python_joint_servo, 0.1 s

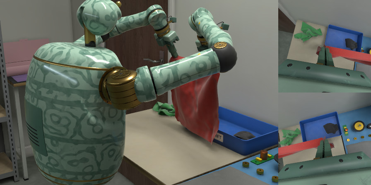R joints 115 27 -80 92 -138 115 26, 581 -113 1159, 46 1 -89, 0 -100 -2, 2. L joints 117 36 -84 97 -134 110 25, 578 161 1162, 49 -1 -87, 0 -100 1, 2. Torso joints 295. Base. Camera -488 -1200 1491, 52 81 -28, 84 -54 -2
right.servo_j([2.003, 0.478, -1.404, 1.606, -2.409, 2.000, 0.449])
right.gripper.move(0.002)
left.servo_j([2.049, 0.623, -1.461, 1.693, -2.339, 1.923, 0.439])
left.gripper.move(0.002)
torso.move(0.295)
base.move(0.000, 0.000, 0.000)

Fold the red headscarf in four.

right.servo_j([1.949, 0.521, -1.407, 1.730, -2.391, 2.027, 0.519])
left.servo_j([2.003, 0.666, -1.470, 1.808, -2.321, 1.951, 0.496])
left.gripper.move(0.003)
